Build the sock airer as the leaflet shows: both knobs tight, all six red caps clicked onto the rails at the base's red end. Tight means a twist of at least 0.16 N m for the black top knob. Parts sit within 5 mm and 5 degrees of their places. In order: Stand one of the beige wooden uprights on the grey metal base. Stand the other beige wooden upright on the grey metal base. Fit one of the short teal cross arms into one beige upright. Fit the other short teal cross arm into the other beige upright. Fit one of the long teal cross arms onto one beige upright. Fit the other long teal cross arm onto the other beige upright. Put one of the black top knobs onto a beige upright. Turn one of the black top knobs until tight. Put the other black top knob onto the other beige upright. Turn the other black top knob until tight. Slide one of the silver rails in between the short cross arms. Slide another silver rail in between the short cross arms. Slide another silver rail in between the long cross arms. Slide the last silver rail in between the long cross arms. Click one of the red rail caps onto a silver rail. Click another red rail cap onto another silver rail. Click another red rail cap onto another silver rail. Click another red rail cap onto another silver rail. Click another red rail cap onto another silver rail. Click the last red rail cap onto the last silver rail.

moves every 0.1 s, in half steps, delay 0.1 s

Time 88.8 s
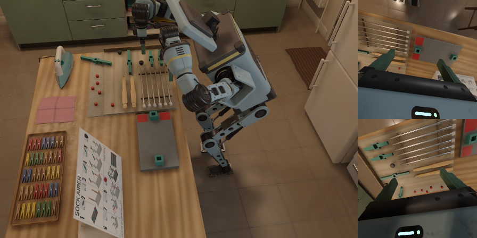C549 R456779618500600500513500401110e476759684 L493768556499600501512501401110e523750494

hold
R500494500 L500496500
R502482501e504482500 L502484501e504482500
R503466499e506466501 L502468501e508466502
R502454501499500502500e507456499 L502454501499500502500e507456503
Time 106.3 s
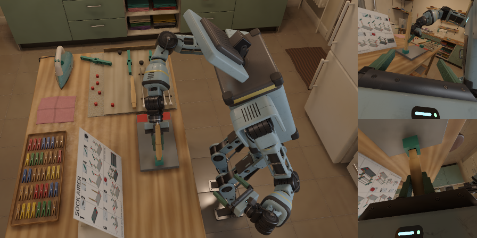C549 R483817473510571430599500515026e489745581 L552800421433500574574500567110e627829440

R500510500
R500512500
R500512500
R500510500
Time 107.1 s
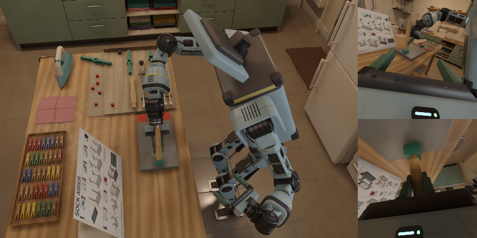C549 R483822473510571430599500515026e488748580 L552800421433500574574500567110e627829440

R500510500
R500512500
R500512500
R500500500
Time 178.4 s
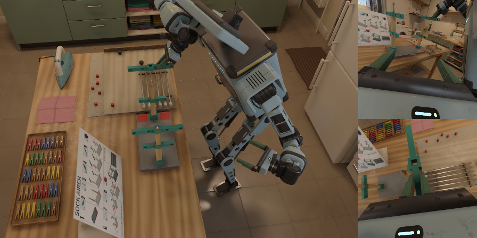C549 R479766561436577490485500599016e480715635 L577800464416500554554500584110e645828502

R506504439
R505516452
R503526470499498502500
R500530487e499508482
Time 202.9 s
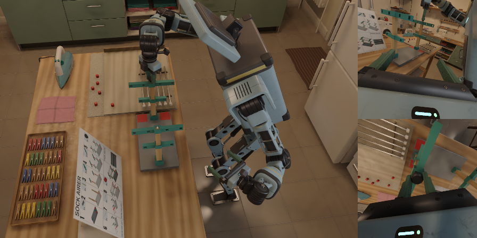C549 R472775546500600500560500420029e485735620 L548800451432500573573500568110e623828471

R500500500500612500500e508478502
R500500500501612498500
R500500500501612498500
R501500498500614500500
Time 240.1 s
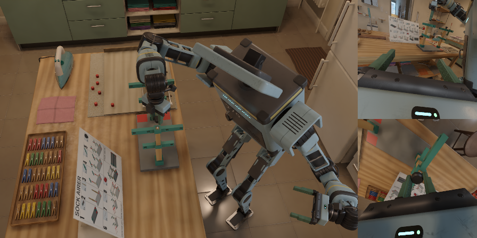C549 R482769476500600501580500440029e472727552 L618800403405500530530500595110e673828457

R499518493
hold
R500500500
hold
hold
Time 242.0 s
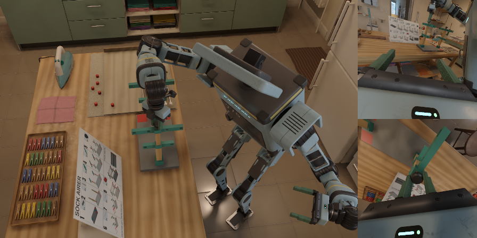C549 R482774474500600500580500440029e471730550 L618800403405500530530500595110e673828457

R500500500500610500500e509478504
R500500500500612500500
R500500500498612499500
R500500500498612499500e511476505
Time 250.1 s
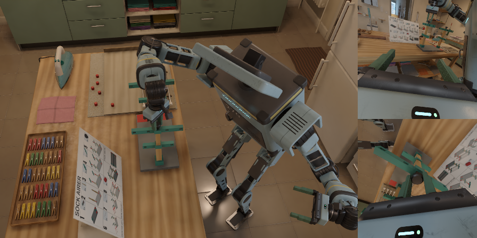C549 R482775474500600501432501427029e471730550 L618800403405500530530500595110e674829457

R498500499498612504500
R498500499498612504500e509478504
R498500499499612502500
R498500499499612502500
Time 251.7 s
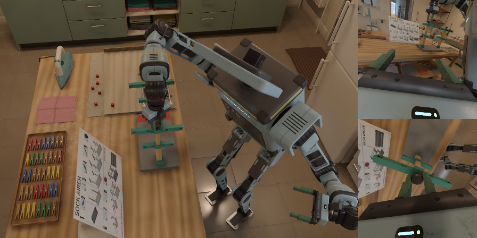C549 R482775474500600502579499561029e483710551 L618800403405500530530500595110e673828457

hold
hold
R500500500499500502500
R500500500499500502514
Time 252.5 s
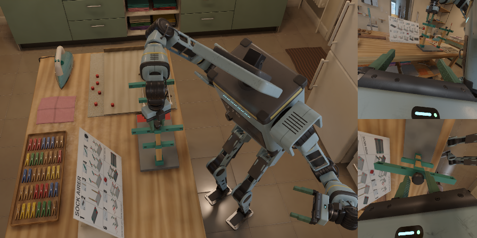C549 R482775474500600501584500555040e483709551 L618800403405500530530500595110e673828457

R500502500501448498500e465548504
R500502500501412498500
R497502501498398499500
R500498500498396499500
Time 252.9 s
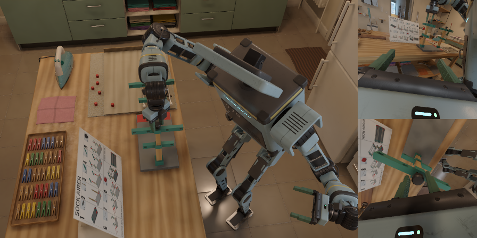C549 R482775474500600502560499580040e478716551 L618800403405500530530500595110e674828457

R500500500501396498500
R500500500501396498500
R500500500498396499500
R500500500498396499500
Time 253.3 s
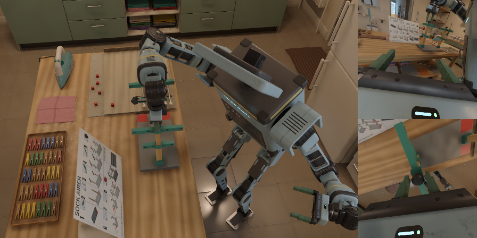C549 R482775474501600501486499599040e475722551 L618800403405500530530500595110e673828457

R500500500500394500500e491520496
R500502500500394500500e497506497
R500500500501396498500
R502500501501396498500
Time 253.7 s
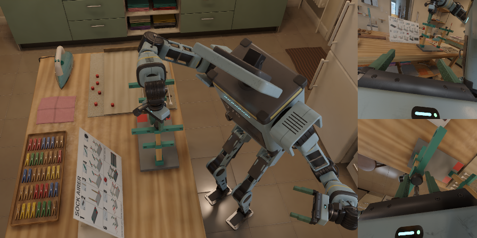C549 R482775474501600501420500560040e473726551 L618800403405500530530500595110e673828457

R500502500499394497500e493518497
R500500500498396499500
R500500500500396500500
R500500500501396498500
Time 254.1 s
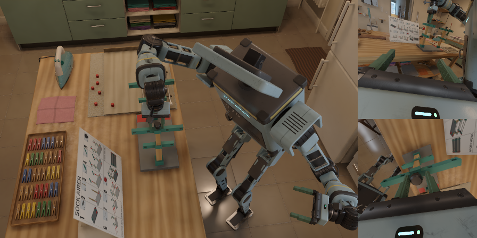C549 R482775474501600502401501487040e471729550 L618800403405500530530500595110e673828457

R500500500501396498500e495514496
R500500500499394497500
R500500500500394500500
R500500500500396500500
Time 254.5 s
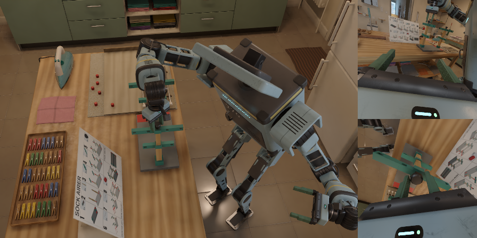C549 R482775474501600502439502421040e470733549 L618800403405500530530500595110e673828457

R500500500501396498500e497510497
R500500500501396498500
R500500500499396497500
R500502500499396497500e500500500
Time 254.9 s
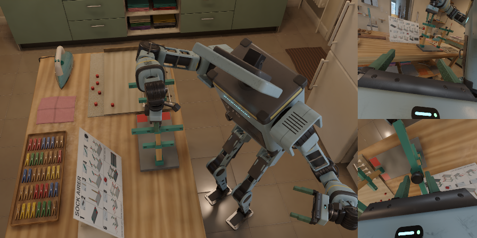C549 R482775474500600502512502401040e469736548 L618800403405500530530500595110e673828457

R498500499500394500500e503490503
R500498500500394500500
R502500501501396498500
R500502500501408498500e497510497
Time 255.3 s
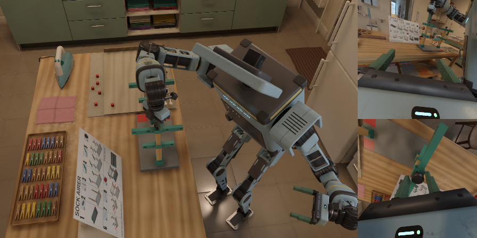C549 R482775474500600502578502438040e469737548 L618800403405500530530500595110e674829457

R498502499500446500500
hold
hold
hold
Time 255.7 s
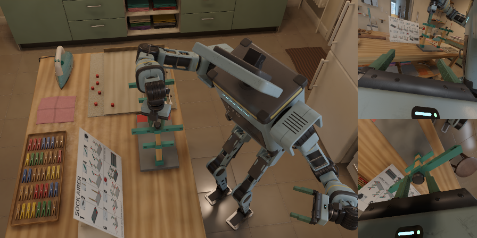C549 R482775474499600502597501476040e468738548 L618800403405500530530500595110e673828457

R500500500500500500460
hold
hold
hold
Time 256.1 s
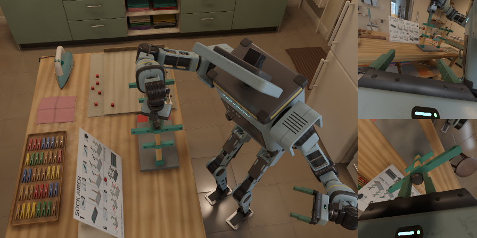C549 R482775474499600502597501476029e468738548 L618800403405500530530500595110e673828457

R500500500500514500500
R500500500500556500500
R500500500499594502500
R500500500499610502500e505482504
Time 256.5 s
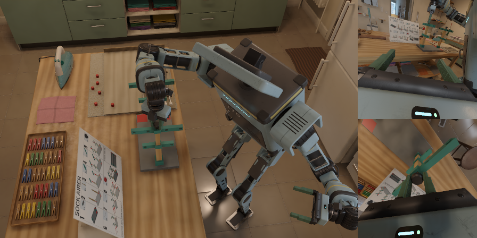C549 R482775474500600502587501451029e469738548 L618800403405500530530500595110e673828457

R500500500499612502500
R500500500497612501500
R498500499498610504500e506482507
R498500499498612504500
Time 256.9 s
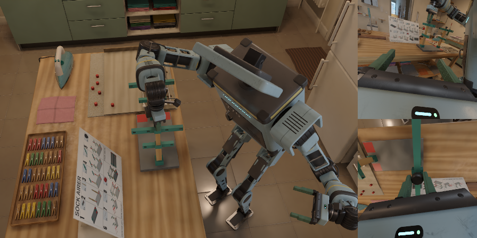C549 R482775474500600502522502403029e469735549 L618800403405500530530500595110e673828457

R500500500499612502500
R500500500497612501500e506480505
R498500499497612503500
R498500499498612504500
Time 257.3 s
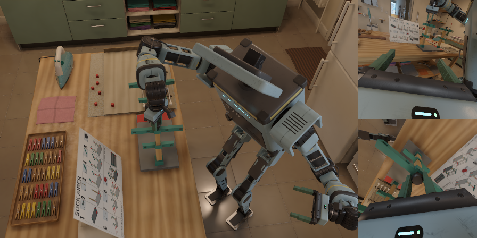C549 R482775474500600502443502418029e471731549 L618800403405500530530500595110e673828457

R498500499498612504500e509478504
R498500499498614504500
R500500500498612504500
R498500499498612504500e512474503
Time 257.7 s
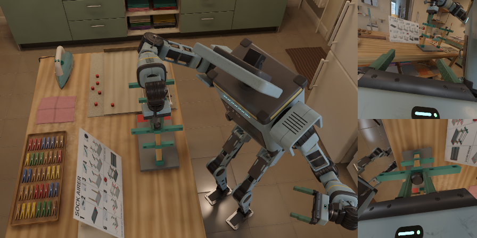C549 R482775474500600502401500487029e472727550 L618800403405500530530500595110e673828457

R498500499500612504500
R498500499500612504500
R500500500500612504500
R499500502500612504500e515472500
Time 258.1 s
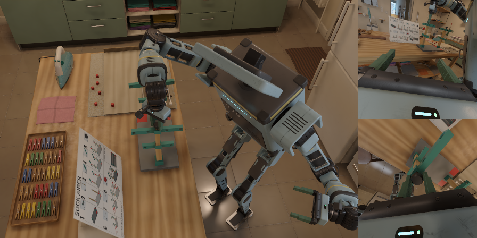C549 R482775474500600502424499565029e475722551 L618800403405500530530500595110e673828457

R497500501501612503500
R500500500501612503500
R500500500501612503500e521470498
R500500500501612503500
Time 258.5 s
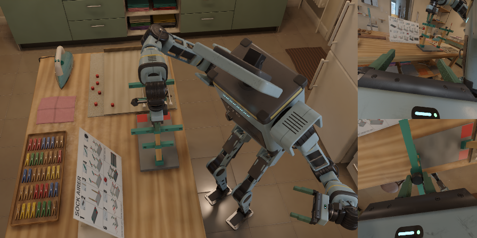C549 R482775474500600502497498600029e477717551 L618800403405500530530500595110e673828457

R500500500499612502500
R500500500499612502500
R498500499499598502500e521470497
R498500499499558502500
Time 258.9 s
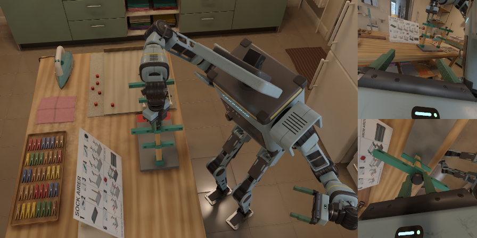C549 R482775474500600502571498570029e482711550 L618800403405500530530500595110e674829457

hold
hold
hold
R498500499499500502514
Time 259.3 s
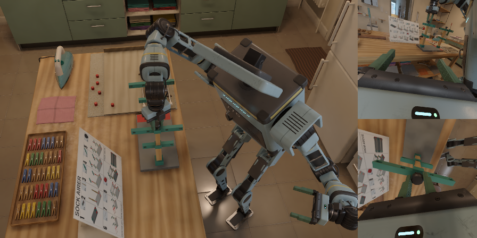C549 R482775474500600502581498558029e483709550 L618800403405500530530500595110e673828457

R498500499499500502511
R500500500
hold
R500500500500486500500e490514502
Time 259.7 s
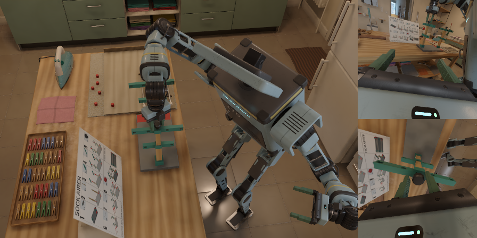C549 R482775474500600502582499558040e484708550 L618800403405500530530500595110e673828457

R500500500500444500500e464550507
R500502500501406498500
R497500501499392497500
R500500500499390497500
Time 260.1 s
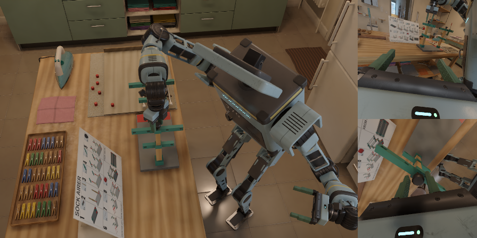C549 R482775474500600502545498589040e478716551 L618800403405500530530500595110e674829457

R502500501501388498500
R500500500501388498500
R500500500499390497500
R500502500499388497500
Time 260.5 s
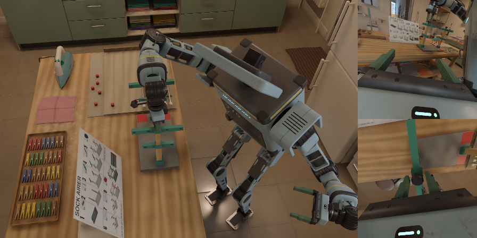C549 R482775474500600502465498594040e474722551 L618800403405500530530500595110e673828457

R502502501499390497500e493516497
R500500500499392497500e498504499
R500498500499392497500
R500500500501390498500
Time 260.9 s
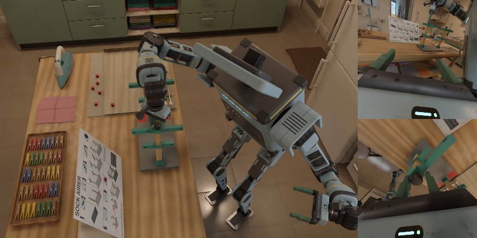C549 R482775474501600502408500539040e473726550 L618800403405500530530500595110e673829457

R500502500501388498500
R501500498499388497500e494516493
R500500500499388497500
R500500500499388497500
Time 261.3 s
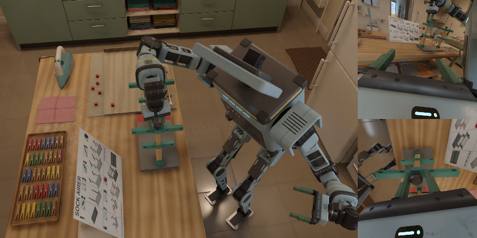C549 R482775474501600503409502458040e471730549 L618800403405500530530500595110e673829457

R500500500499388497500e495514496
R500500500501388498500
R500500500501388498500
R500502500499388497500
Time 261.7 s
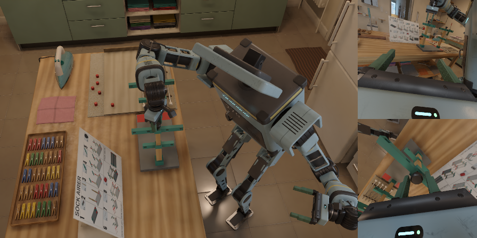C549 R482775474501600503470503405040e470734548 L618800403405500530530500595110e673829457

R500500500499388497500e496512498
R499500502501390498500
R500500500501388498500
R501502498499400497500
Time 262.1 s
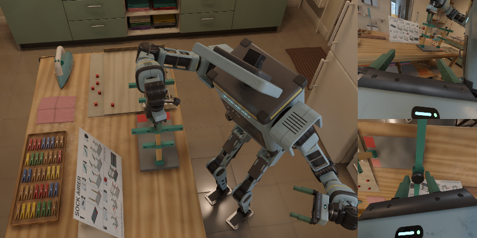C549 R482775475500600503550503414040e469737547 L618800403405500530530500595110e673828457

R500500500501440498500
R499500502500478500500
R500500500
hold
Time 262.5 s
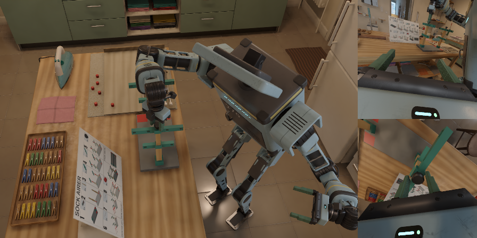C549 R482775475500600503579502439040e468740547 L618800403405500530530500595110e673828457

R500500500500502500460
hold
hold
hold
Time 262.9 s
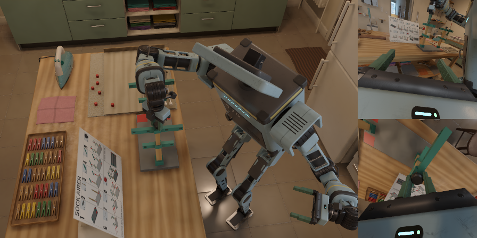C549 R482775475500600503579502438029e468740547 L618800403405500530530500595110e673828457

R500500500500510500500e504486502
R500500500500550500500e508466510
R500500500499590502500
R500500500498610504500
